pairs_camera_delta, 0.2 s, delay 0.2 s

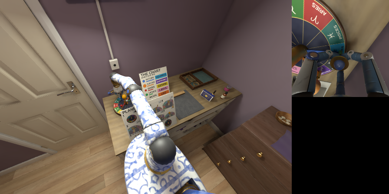R -269 -9 1006, -2 64 77, -29 -74 61, 2, tips 0 -10 132, 7 4 131, -8 5 131. Base. Camera 809, 0 -65 -76

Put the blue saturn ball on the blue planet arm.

position x=+1 y=+1 z=+1 grip=+3 thumb thumb_x=+0 thumb_y=-2 thumb_z=+0 index index_x=+1 index_y=+1 index_z=+0 middle middle_x=-1 middle_y=+1 middle_z=+0 | base forward=+0 left=+0 turn_left=+0.0
